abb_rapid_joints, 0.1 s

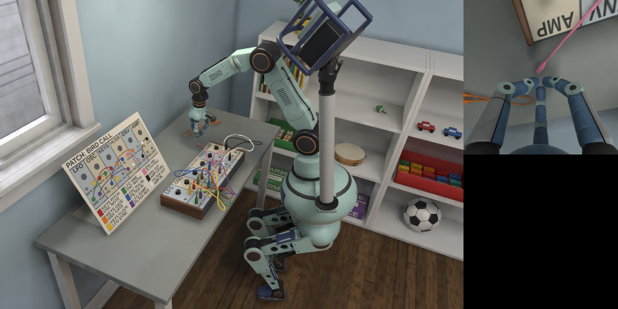R joints 18 20 99 5 50 -48, 461 -153 821, 1 0 -100, 89 46 0, 7, tips 0 -12 147, 10 6 147, -9 6 146. Torso joints 122. Base. Camera 186 1343 1787, 6 -81 -58, -99 -12 7
MoveAbsJ [18.3,20.1,98.6,4.9,49.5,-48.1], vmax, fine, tool0;
g_MoveTo 6.9;
Set_thumb [0.0,-11.5,146.6];
Set_index [10.1,5.9,146.9];
Set_middle [-9.5,5.7,146.4];
Set_torso [121.6];
Set_base [0.0,0.0,0.0];

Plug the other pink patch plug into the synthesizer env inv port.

MoveAbsJ [18.2,20.5,98.7,4.9,49.0,-48.2], vmax, fine, tool0;
g_MoveTo 7.2;
Set_thumb [0.0,-11.4,147.2];
Set_index [9.8,5.7,147.5];
Set_middle [-9.5,6.1,146.2];
Set_base [-0.1,0.0,0.0];
